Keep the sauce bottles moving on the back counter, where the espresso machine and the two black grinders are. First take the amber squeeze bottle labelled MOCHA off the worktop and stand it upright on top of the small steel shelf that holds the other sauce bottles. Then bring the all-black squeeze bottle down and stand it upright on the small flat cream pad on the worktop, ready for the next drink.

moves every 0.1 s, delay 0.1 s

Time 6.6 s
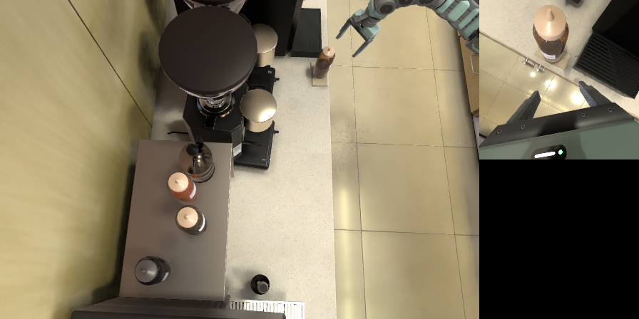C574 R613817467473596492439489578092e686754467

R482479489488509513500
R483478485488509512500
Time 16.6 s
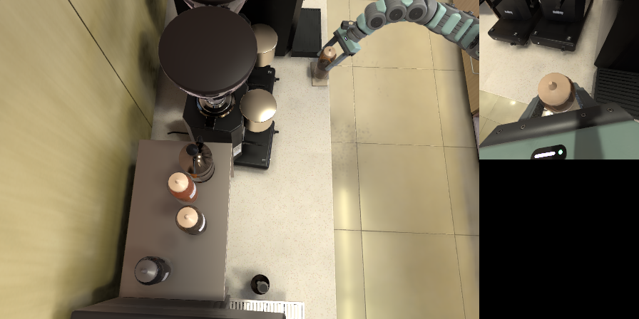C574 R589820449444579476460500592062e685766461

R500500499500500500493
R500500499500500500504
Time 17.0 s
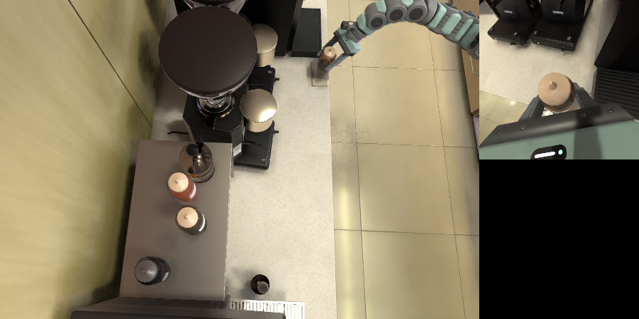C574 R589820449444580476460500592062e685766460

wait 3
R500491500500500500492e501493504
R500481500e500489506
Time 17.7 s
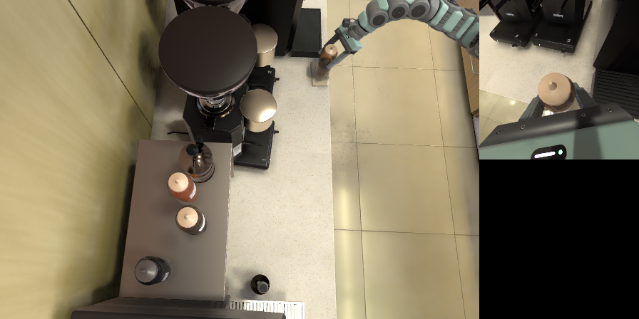C574 R589813449445580476460500592061e685762463

R496455503499498501500e492481513
R495453506499495500500e486480517
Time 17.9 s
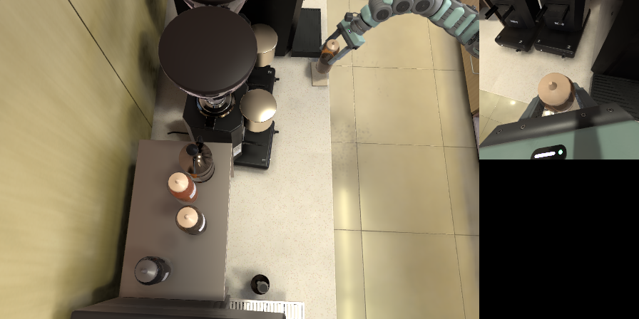C574 R589804449445580476460500591061e683758465

R490452511500492501500e478479521
R487454512500490501500e472478523
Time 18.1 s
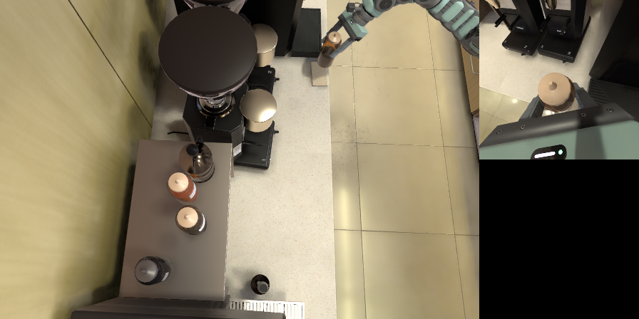C574 R587794452446580473455500589061e679753470

R484453508500489501500e468475521
R481453499500490501500e470465520
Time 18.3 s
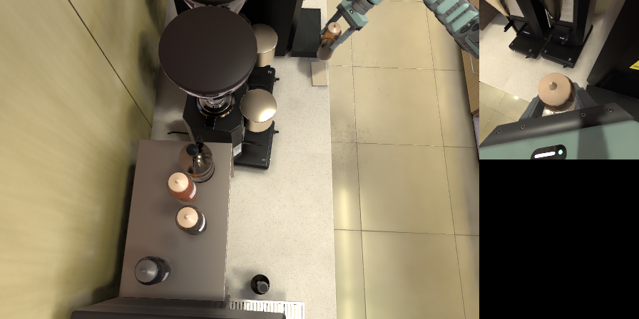C574 R585787454448580469449500586061e676751472

R480456490500493500500
R481459484500496500500e475464508
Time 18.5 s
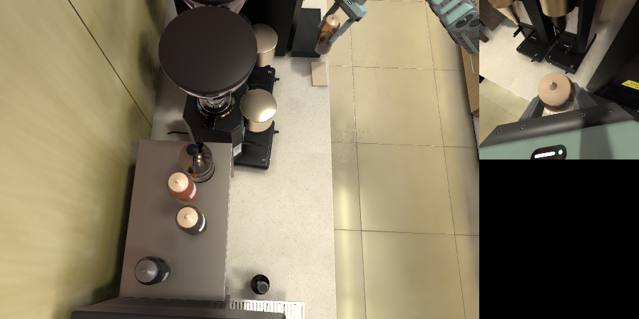C574 R580775452451580466443500582061e666740477

R484465482e480471503
R486472484500499501500e483479500
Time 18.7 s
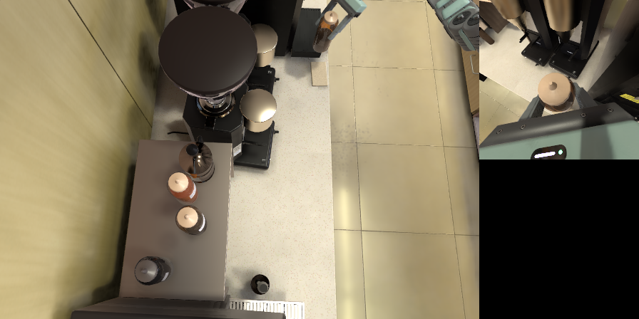C574 R577768449451580465442500581061e663736478

R490480486e487486499
R492484490e491489499
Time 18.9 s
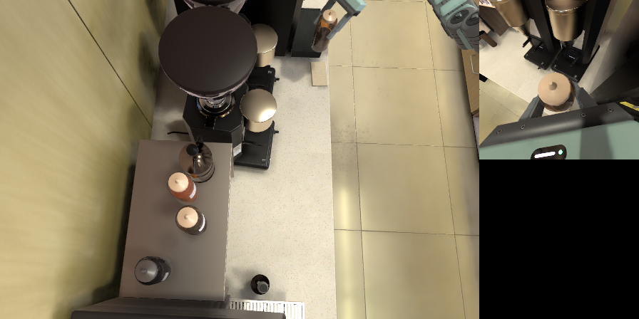C574 R575764446451580465441500581061e659731478

R496491495e496493500
hold
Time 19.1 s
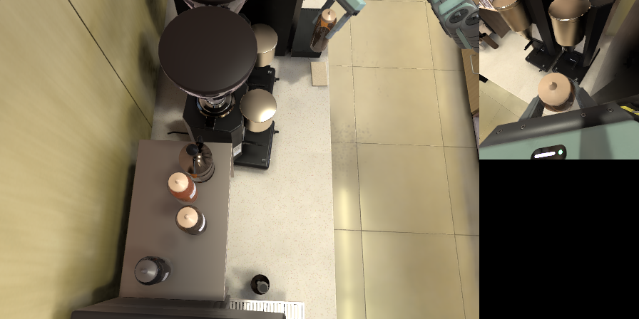C574 R573761444451579465441500581061e657728477

R500499500
hold
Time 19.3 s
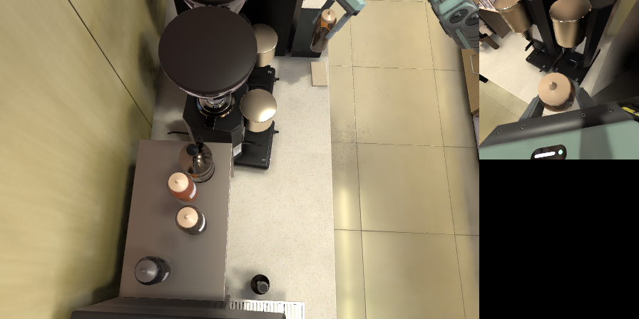C574 R573761444451579464441500581061e657728477

hold
B501503500
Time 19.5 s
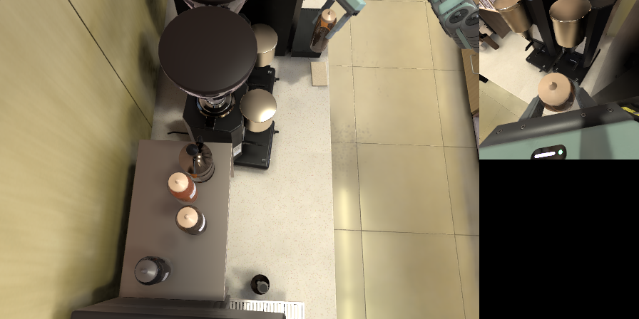C574 R573761444451579464441500581061e657728477

B502509500
B503515500
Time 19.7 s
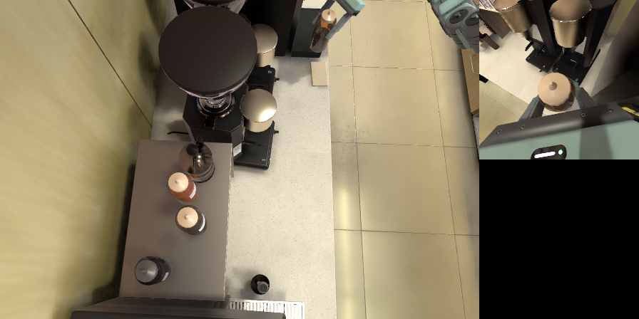C574 R573761443451579464441500581061e657728477

B503521500
B505527500
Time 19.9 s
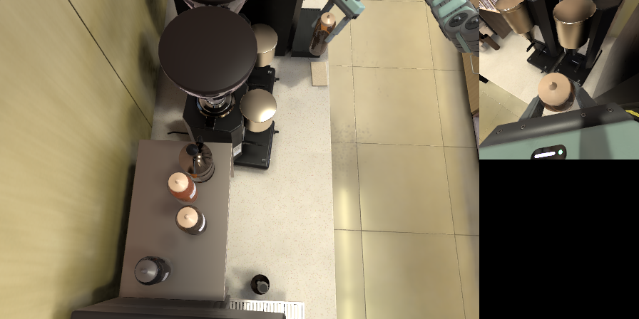C574 R572760438451579464441500581061e656728471

B506533500
B507538501
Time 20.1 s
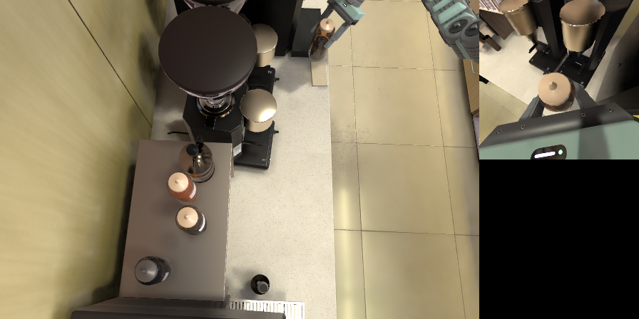C574 R570760431451579464441500581061e654728464

B508542501
B509547500
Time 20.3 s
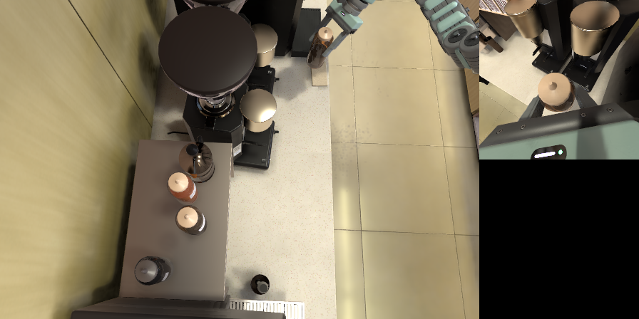C574 R568761421451579464441500581061e652728455

B509552500
B510556500
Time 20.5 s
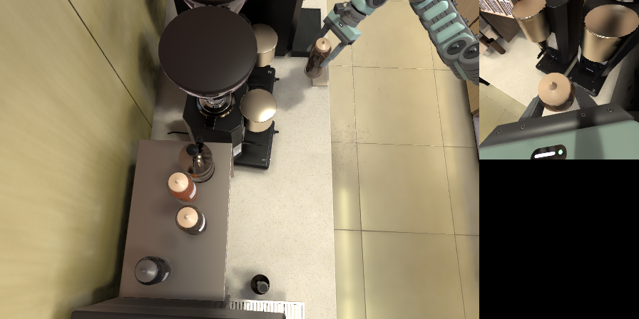C574 R566761410451579464441500581061e649728444

B511559501
B512562501
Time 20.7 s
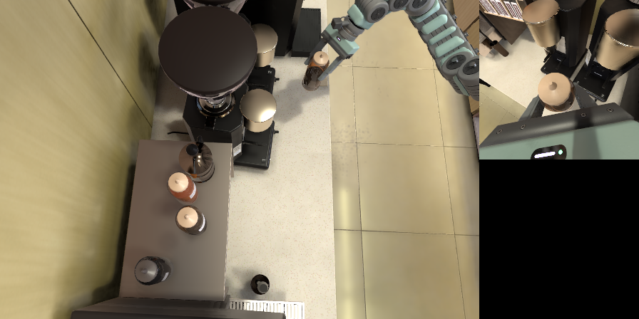C574 R563761397451579464441500581061e646728430

B512565500
B512568500
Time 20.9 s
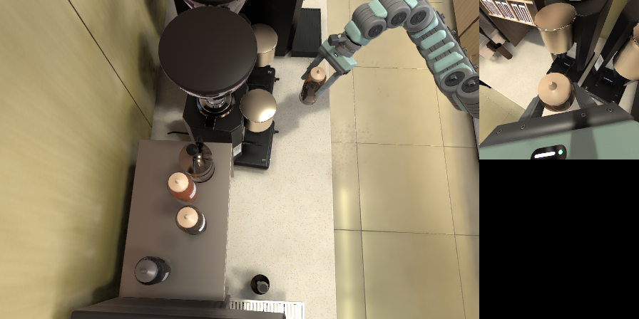C574 R559761382451579464441500581061e643728416

B512569501
B513570501
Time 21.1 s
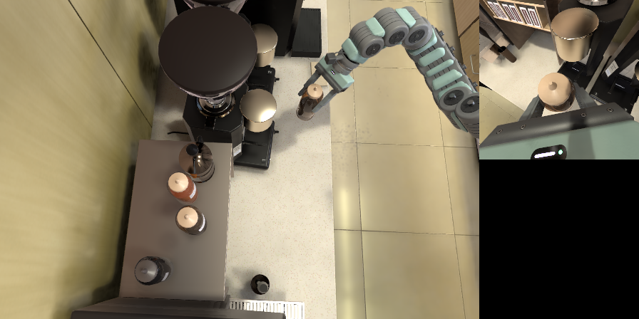C574 R556761367451579464441500581061e640728401

B513570500
B513570500
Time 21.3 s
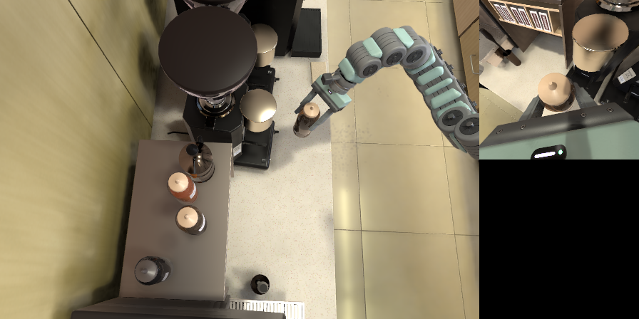C574 R553761351451579464441500581061e636728385

B513570501
B513569501
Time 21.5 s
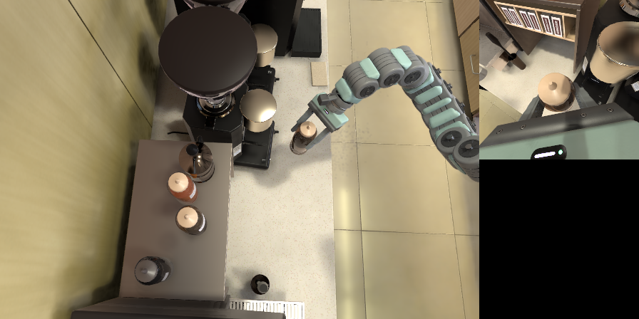C574 R549761335451579464441500581061e633728369

B513567500
B512565500
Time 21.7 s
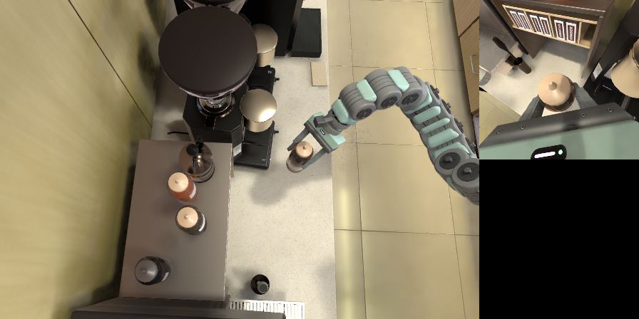C574 R546761320451579464441500581061e629728354

B511563501
R500499500 B511559501
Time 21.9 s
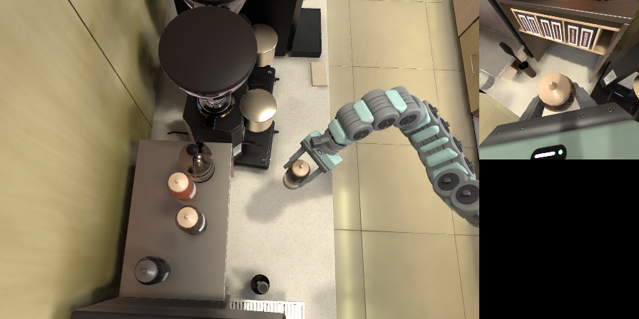C574 R543761306451579464441500581061e626728340

B510556500
B510552500
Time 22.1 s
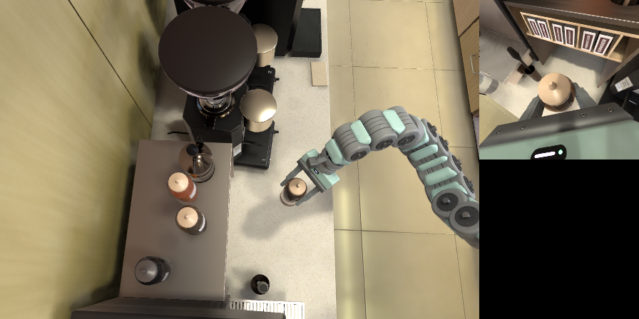C574 R540760293451579464441500581061e624728328

B509547500
B508542500
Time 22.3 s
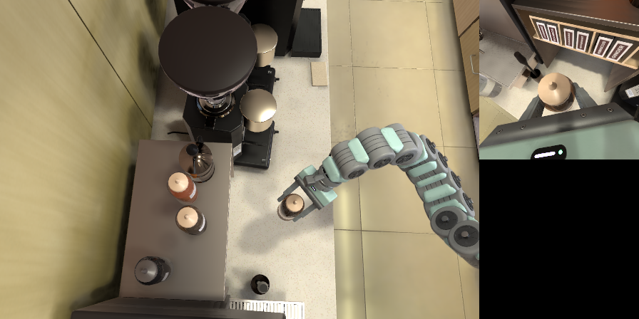C574 R538760283451579464441500581061e621728317

B507538500
B506533501
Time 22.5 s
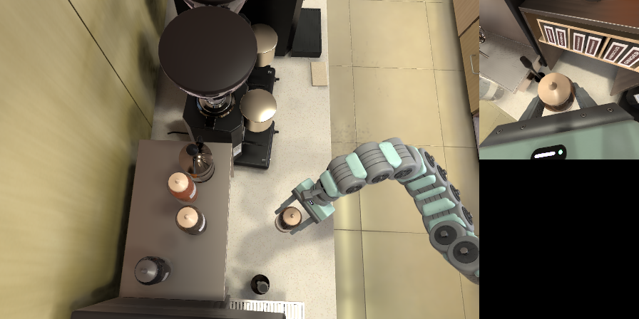C574 R536761274451579464441500581061e619728308

B505527501
B504521500
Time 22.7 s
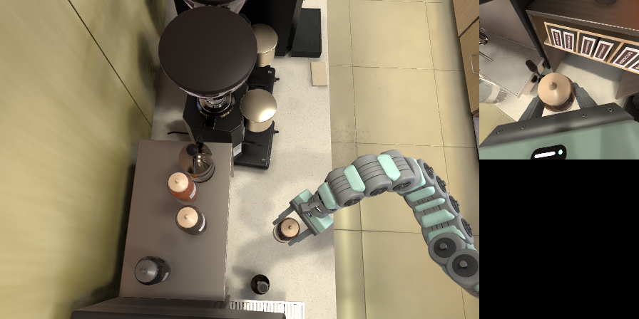C574 R535760269451579464441500580061e619728305

B502515500
B501509500
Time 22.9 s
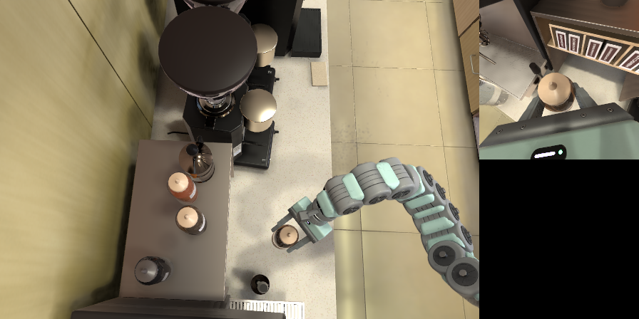C574 R534760264451579464441500580061e617728298

hold
hold
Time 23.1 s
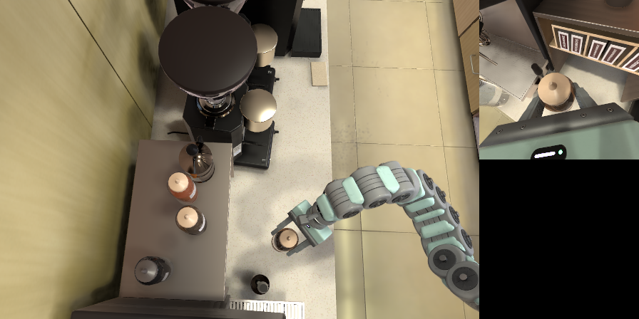C574 R534761263451579464441500580061e617728298

hold
hold
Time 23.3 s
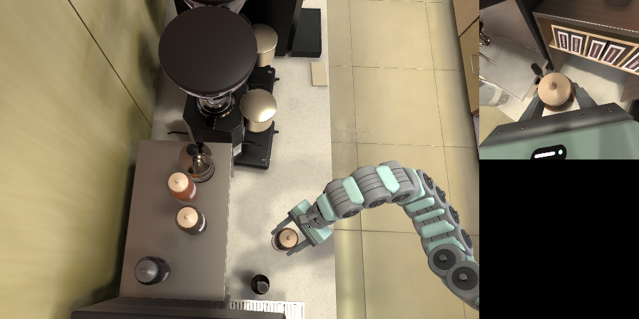C574 R534761263451579464441500580061e617728298

R499498501
R497492507500502500500
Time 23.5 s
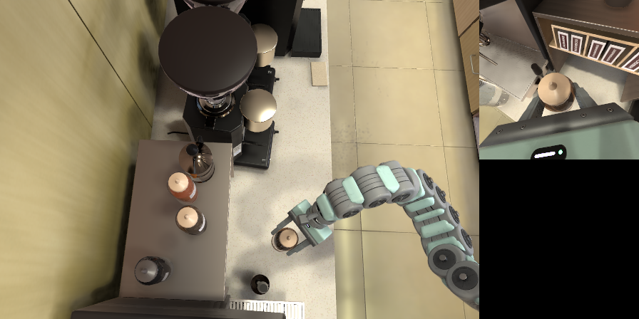C574 R534760263451579464441500580061e617728298

R493484514500505500500
R488476521500508500500
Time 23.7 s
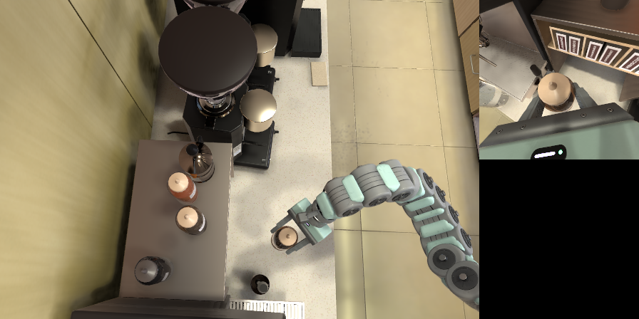C574 R532757266450580466443500582061e616726299

R484470526500510500500
R481464531500511501500
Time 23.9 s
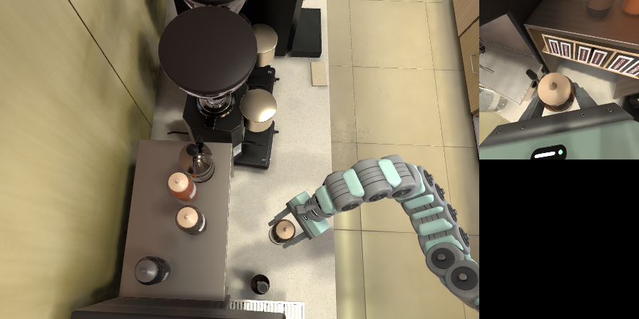C574 R529751272448580469449501586061e614721300

R480461533500511501500
R478461533500512500500
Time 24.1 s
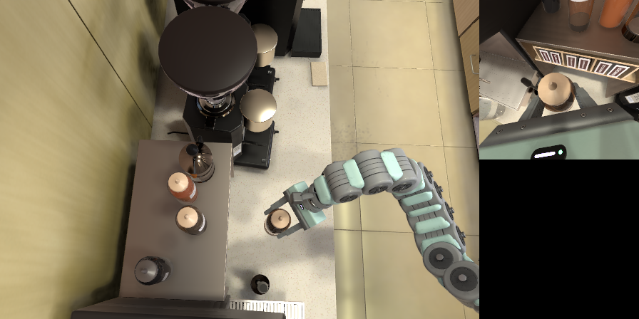C574 R526745277446579472455501589061e612718300

R475460532501512501500
R473460530501511501500
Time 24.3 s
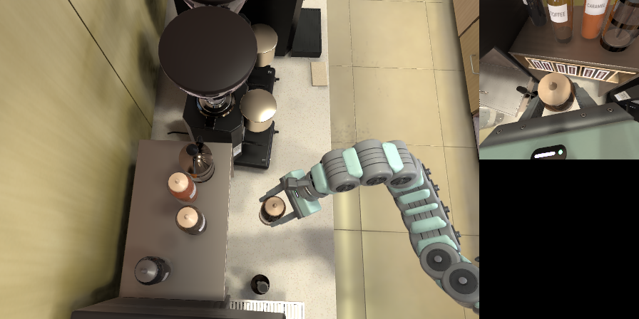C574 R519734286443579478465501593061e605709300

R473462529501511500500
R472466522501509501500
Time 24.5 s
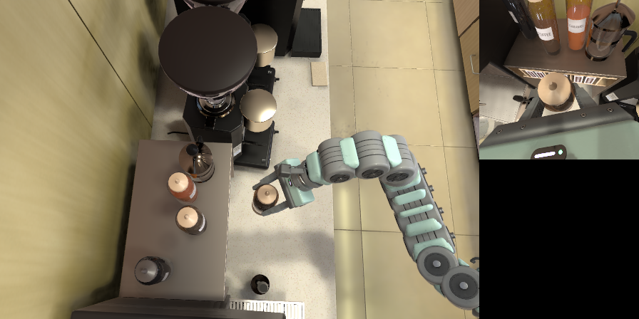C574 R514726292442579482472501596061e597703298

R474472516501506501500e469474480
R473475513501505500500e467470469
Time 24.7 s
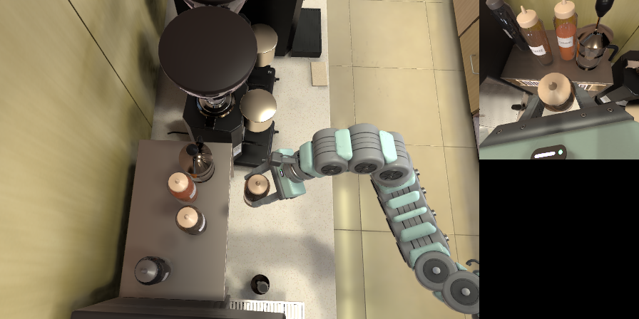C574 R508721295441579485476501597061e591697294

R466478503501502500500e461470465
R459483493501499500500e456474471
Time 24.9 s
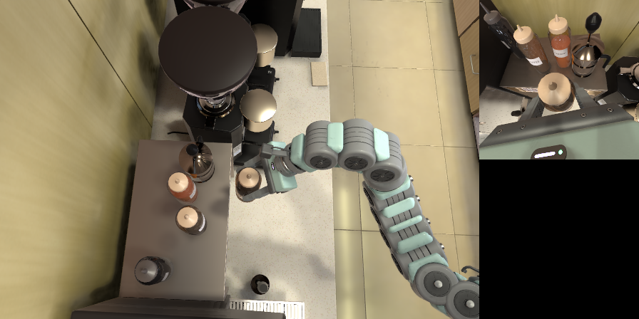C574 R501716297441579485477501597061e582691287

R458488487501497500500e459477476
R462493485501495501500e466477475
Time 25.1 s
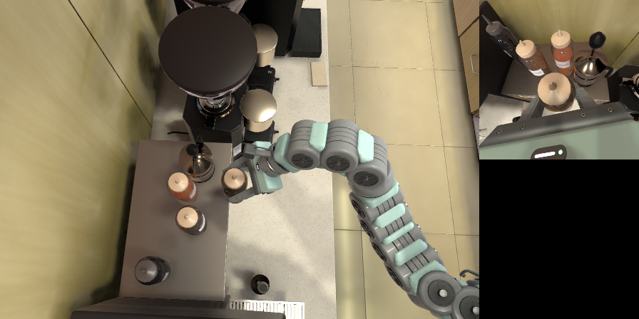C574 R492713294441579484475501597061e573685282

R470503485501495501500e475485477
R477513488502497500500e483496482
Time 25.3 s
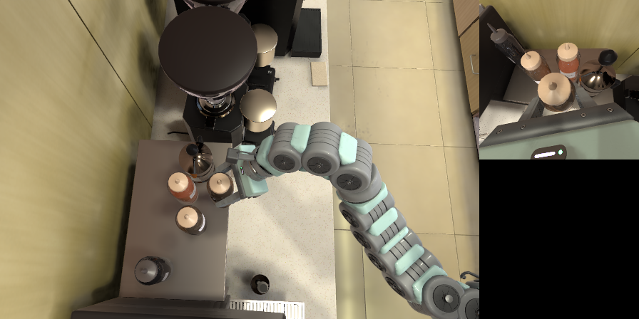C574 R487713291442579482472501596061e570683279

R486517494e491501485
R494517498501499501500
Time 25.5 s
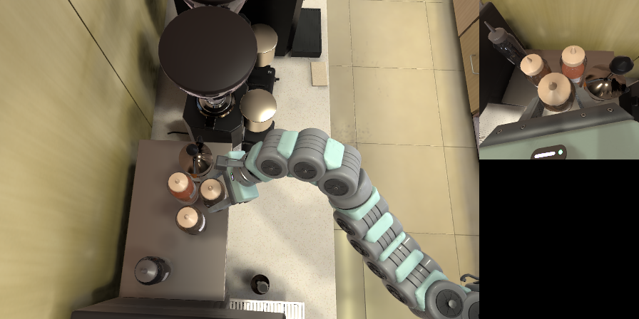C574 R482717288442579482470500595061e565682274

R499516500
R500511500500500500500e500503494
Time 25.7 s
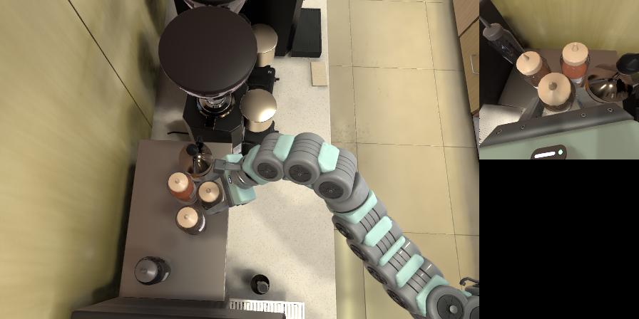C574 R482721289442579482469500595061e566684273

R499504500e499497495
Re499499498
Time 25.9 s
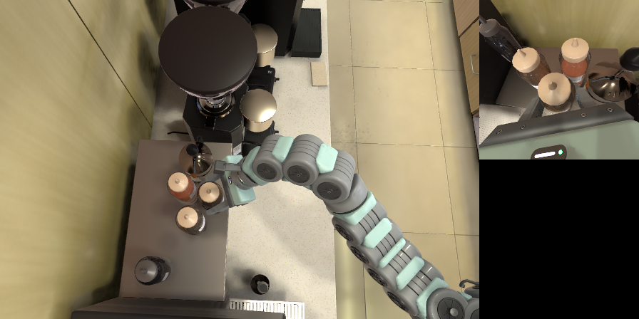C574 R482722288442579481470500595061e566683272

hold
hold
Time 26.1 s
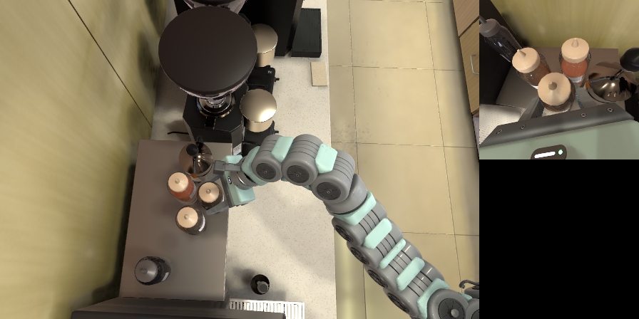C574 R482722288442579481470500595061e566683272

R500502500500500500517
hold
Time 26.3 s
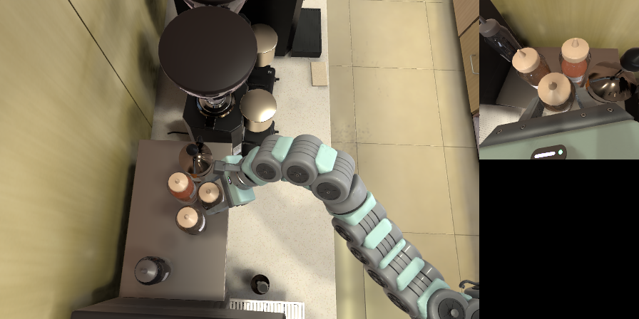C574 R482722288442579481470500595061e566683272

hold
hold
